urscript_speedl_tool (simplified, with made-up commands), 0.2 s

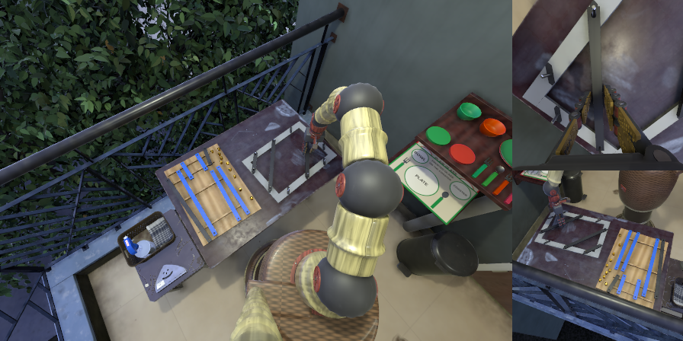R 288 1030 608, 0 100 0, -99 0 10, 28. Base. Camera 1682, 0 91 43, 100 0 0

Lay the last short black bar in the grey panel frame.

speedl(in_tool([-0.001, 0.006, -0.080, 0.00, 0.00, 0.00]), a=5)
rq_move(200)
set_base([0.000, 0.000, 0.00])
